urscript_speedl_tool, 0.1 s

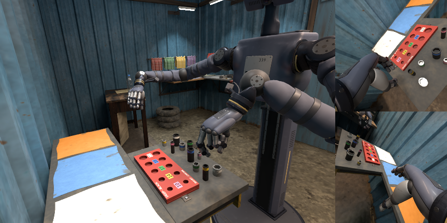R -171 255 948, -3 94 -34, -8 -34 -94, 96, tips 15 -12 123, 21 106 124, 4 106 125, -13 107 122, -28 104 102. L 124 274 474, 0 100 0, 99 0 16, 25, tips 16 -28 123, 23 -67 125, 6 -68 124, -10 -40 65, -21 -39 59. Base. Camera 1207, -2 29 96, 100 5 0

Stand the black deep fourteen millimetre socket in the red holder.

speedl(in_tool([0.000, 0.000, 0.000, 0.00, 0.00, 0.00]), a=5) # right
rq_move(0) # right
set_thumb([0.000, 0.000, 0.000]) # right
set_index([0.000, 0.000, 0.000]) # right
set_middle([0.000, 0.000, 0.000]) # right
set_ring([0.000, 0.000, 0.000]) # right
set_little([0.000, 0.000, 0.000]) # right
speedl(in_tool([0.094, -0.030, 0.098, -0.01, -0.02, 0.22]), a=5) # left
rq_move(161) # left
set_thumb([0.000, 0.000, 0.000]) # left
set_index([0.000, 0.000, 0.000]) # left
set_middle([0.000, 0.000, 0.000]) # left
set_ring([0.000, 0.000, 0.000]) # left
set_little([0.000, 0.000, 0.000]) # left
set_base([0.000, 0.000, 0.00])
